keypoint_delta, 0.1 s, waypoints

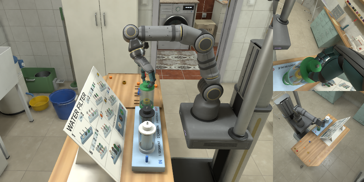R 45 455 765, 0 100 1, 56 0 -83, 31, tips 13 18 104, 20 61 105, 5 61 105. Base. Camera 684, 0 55 84, 100 0 0

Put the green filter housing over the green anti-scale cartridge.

R500528500504500486495500516t501515496i499492498m500493498 B500499500
